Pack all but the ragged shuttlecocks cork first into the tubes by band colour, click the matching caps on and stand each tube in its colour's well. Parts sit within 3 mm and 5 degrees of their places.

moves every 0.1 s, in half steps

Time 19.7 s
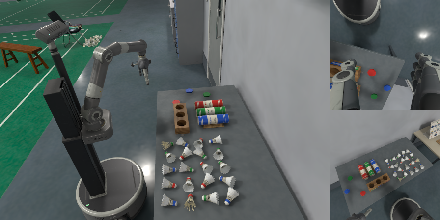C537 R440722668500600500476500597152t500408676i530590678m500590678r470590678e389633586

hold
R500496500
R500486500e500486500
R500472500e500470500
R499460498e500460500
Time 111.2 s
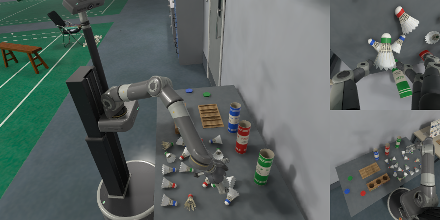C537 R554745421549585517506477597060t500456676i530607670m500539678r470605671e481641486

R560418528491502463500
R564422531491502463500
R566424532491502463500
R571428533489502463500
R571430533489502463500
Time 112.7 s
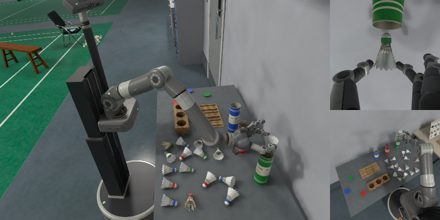C537 R609705445599513500500500600060t500456676i530607670m500539678r470605671e483634497

R501502504499500496500
hold
hold
hold
R500528500
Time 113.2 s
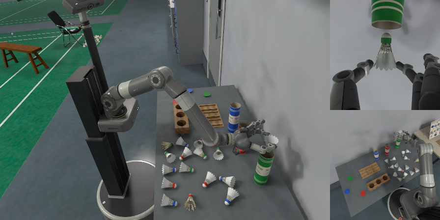C537 R609705445599512500500500600060t500456676i530607670m500539678r470605671e483635497

R501556497500498500500
R501572497
R500568500
R498556501
R500540500
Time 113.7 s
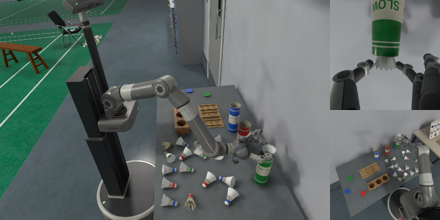C537 R609723445599512501499500600060t500456676i530607670m500539678r470605671e487646493

R500526500
R498514501
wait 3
Rt500502500m500497500
Rt500501500m500499500
R500498500t500498500m500502500
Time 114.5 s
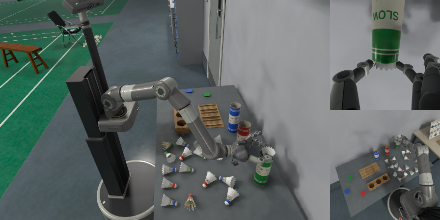C537 R609725445599512501499500600061t500456676i530607670m500540678r470605671e488649492

Rt500497500m500503500
Rt500495500m500504500
Rt500492500i500505497m500508500r500506497
Rt500488500i500511492m500514500r500512493
Ri500512491r500515490
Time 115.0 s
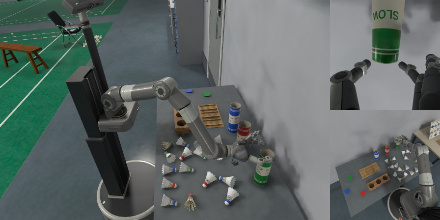C537 R609725445599512501499500600082t500446676i530614666m500551678r470613666e488648492

Ri500510492r500512491
Ri500508494r500508493
Rr500505496
Ri500503497r500503497
hold
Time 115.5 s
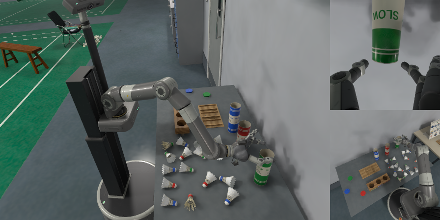C537 R609725445599512501499500600091t500442676i530622659m500556678r470624658e488648492

Ri500502498
R500498500i500504496
hold
R500486500506504504500
R501470502514510510500i500503497
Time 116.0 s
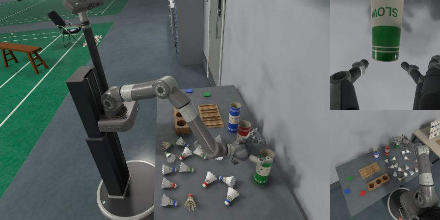C537 R609723445599514499501497600091t500442676i530622660m500556678r470624657e488647493

R488462496520514514500
R469468479523516517500
R454478472524516519500
R444488479526516519500i500503497
R440496493526518519500
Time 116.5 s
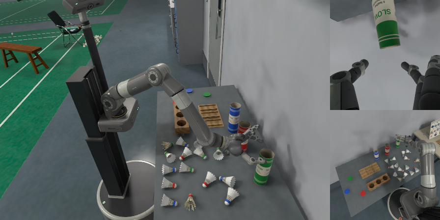C537 R598717440595531489519476595091t500442676i530620661m500556678r470624657e481631497

R440506504526518519500
R443512512526518521500i500503497
R445518519526516521500
R449522524526516519500i500503497
R452526525526518519500i500503497
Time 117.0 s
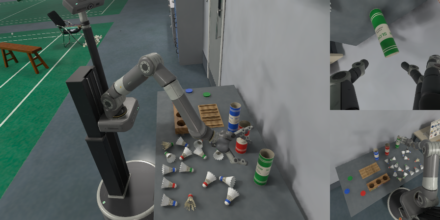C537 R582722444585550484540459582091t500442676i530618663m500556678r470624657e473618502

R453528529526518521500i500506494
R456528530526516521500
R458528532526516521500i500507494
R459532535526516521500
R464532536526516519500i500503497
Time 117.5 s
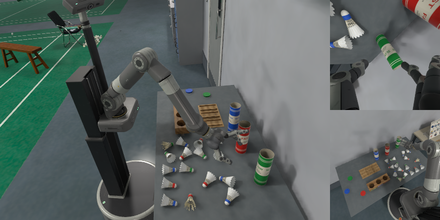C537 R570731453572568486560450562091t500442676i530623659m500556678r470624657e466611502

R466532537526516519500i500503497e480492484
R469530534524516519500i500503497e484494484
R473528533523514517500i500503497
R477528531520514514500i500505496
R478532533520514516500e526506539
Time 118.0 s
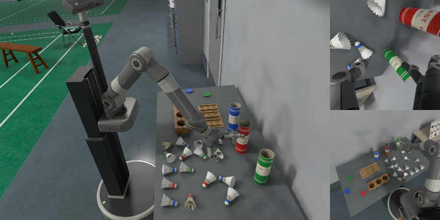C537 R562739462559581492575449541091t500442676i530621660m500556678r470624657e463610500

R478536540523514517500e536510553
R477538544526516519500
R479538543526518519500
R485538543526518521500
R491538548528518520500
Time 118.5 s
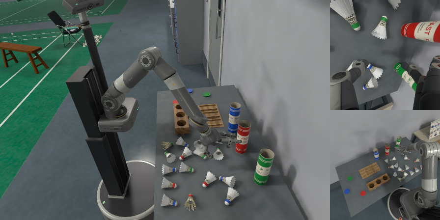C537 R556750474543590505589457517091t500442676i530623658m500556678r470624657e472614511

R498538547527518518500
R503538545526518519500
R512538547526518519500
R520536546526518519500
R520534533523516517500
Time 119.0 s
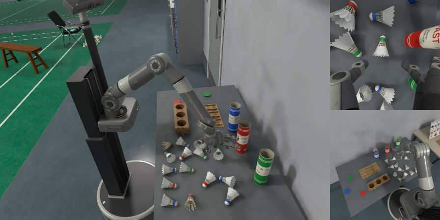C537 R559760487529594521596473492091t500442676i530623658m500556678r470624657e482624515

R513534519519512512500
R506526506513508508500
R503512501508504504500
hold
hold
hold
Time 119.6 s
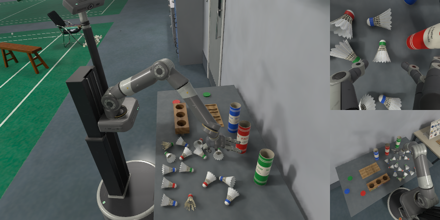C537 R560764489524593527597479485091t500442676i530623658m500556678r470624657e486631513

R500504500i500501499m500499500
R500528500t500508500m500491500
R500552500t500511500m500488500
R500556500499502498500t500511500m500488500
R498546501t500511500i500502498m500488500
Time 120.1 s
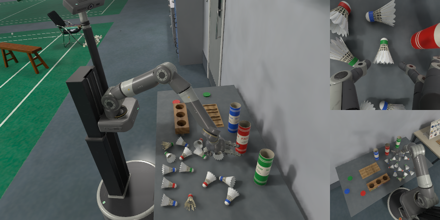C537 R560774489525593527596479484072t500450676i530623659m500546678r470624657e489637511

R497524503t500511500m500488500
R500506500t500512500m500488500
R500500500t500501500m500499500
Rt500502499i500501499m500494498r500497503
Ri500498502m500492498r500494505
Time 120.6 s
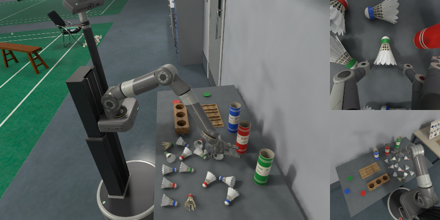C537 R560777489526593527596478484060t500457676i530622660m500540678r470624657e490639511

Rt500504499i500496504m500491498r500493506
Rt500505499i500495504m500493499r500492506
Ri500496503r500492506
Ri500496503r500492506
Ri500496503r500492505
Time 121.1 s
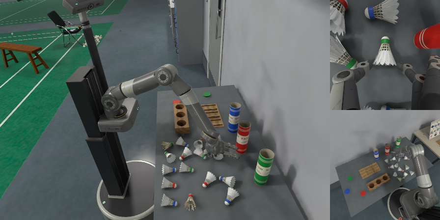C537 R560777489526593527596478484059t500457676i530615665m500538678r470613666e490639511

R500494500i500496503r500493504
R499468498498500501500e489476504
R496438495494498500500
R489418481483494500500
R480414467472490499500
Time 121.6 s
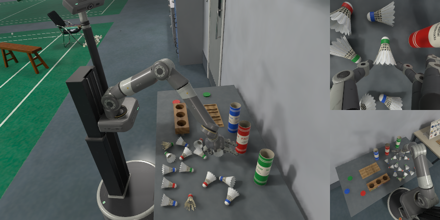C537 R559765487525594521596477488059t500457676i530612668m500538678r470606670e486630515

R482412455468490499500
R490412453468490500500
R501414449468490500500
R511416447468490500500e478470541
R519418445466490499500e483480538
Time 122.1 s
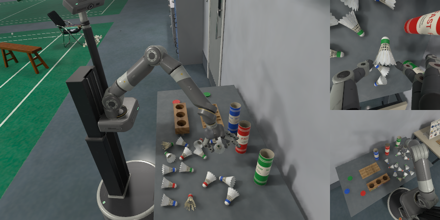C537 R557741473526596496596474504059t500457676i530611668m500538678r470606670e478617528

R525420445466490499500
R532424446466490499500
R538426446466490499500
R545430446466490499500
R551434446468490499500
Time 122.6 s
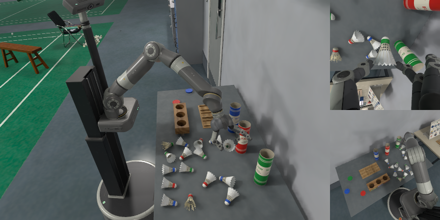C537 R566720458529591469595477522059t500457676i530611668m500538678r470606670e477617537

R559438450468490499500e528536531
R564442452466490499500e534544531
R570446457465490497500e538556531
R577450460467490497500e540564522
R584458468467490497500e540568511
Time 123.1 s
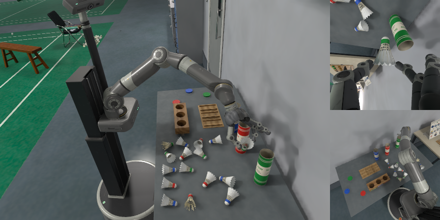C537 R585704445534578447592484537059t500457676i530611668m500538678r470606670e486629543

R591468477465490497500e544580510
R594486497465488497500e545596518
R591506517467488497500e538598523
R569522527471490497500e528588531
R542530528478492497500e518574538
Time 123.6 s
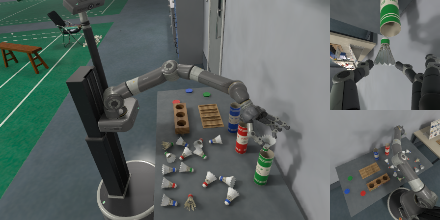C537 R608701444541560431588496548059t500457676i530611668m500538678r470606670e497653546

R519524519486496496500
R507512508493498498500
R502504499497498499500
hold
hold
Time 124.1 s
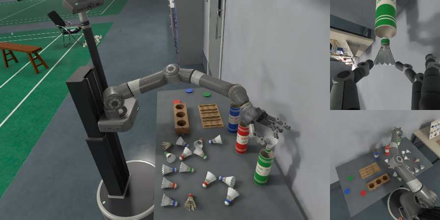C537 R610704447544554428586498551059t500457676i530611668m500538678r470606670e498659550

hold
R497526499
R497554499
R500570500501502502500
R500568500
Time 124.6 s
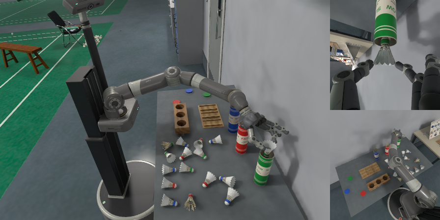C537 R610714447543555428587498550059t500457676i530611668m500538678r470606670e499665551

R499556498500500500500
R499540498
R500524500
R500512500
R500506500
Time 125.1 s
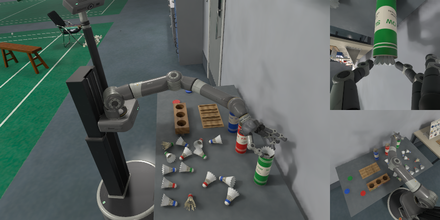C537 R610724447543555428587498550059t500457676i530611668m500538678r470606670e500671551

hold
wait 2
Rt500502500m500496500
R498498501t500501500m500499500
Rt500498500m500501500
Rt500497500m500503500
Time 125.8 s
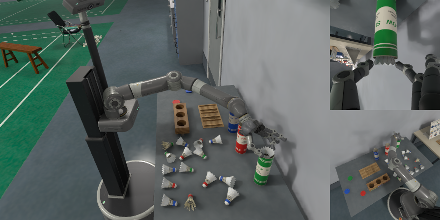C537 R610724447543555428587498550060t500456676i530611668m500540678r470606670e500671551

Rt500496500m500504500
Rt500492500i500504497m500509500r500505497
Rt500486500i500508494m500515500r500511493
Rt500489500i500510492r500514490
Ri500508493r500512492
